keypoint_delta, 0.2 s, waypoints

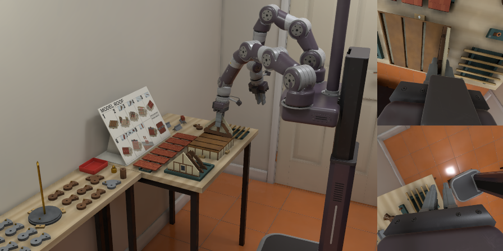R 398 759 2241, 25 94 21, 77 -7 -63, 18. L 161 840 2112, -12 99 -10, 45 14 88, 16. Base. Camera 948, 0 37 93, 100 0 0

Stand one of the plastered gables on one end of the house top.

R500500500499500499499500499 L498500497497497493511503521 B499499501
